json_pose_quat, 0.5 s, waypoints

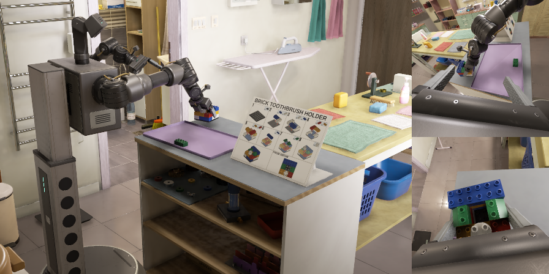R 746 29 64, 58 20 -79, 34 -94 0, 95. L 506 167 291, 49 -75 -44, -85 -32 -42, 110. Base. Camera -842 -2090 870, 56 75 -33, 80 -60 0
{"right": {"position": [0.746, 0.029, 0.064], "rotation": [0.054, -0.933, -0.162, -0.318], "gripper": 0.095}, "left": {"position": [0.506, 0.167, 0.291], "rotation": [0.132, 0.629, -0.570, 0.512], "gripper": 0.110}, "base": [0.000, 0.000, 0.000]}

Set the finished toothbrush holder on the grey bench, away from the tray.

{"right": {"position": [0.770, 0.031, 0.028], "rotation": [0.057, -0.929, -0.174, -0.320], "gripper": 0.089}}
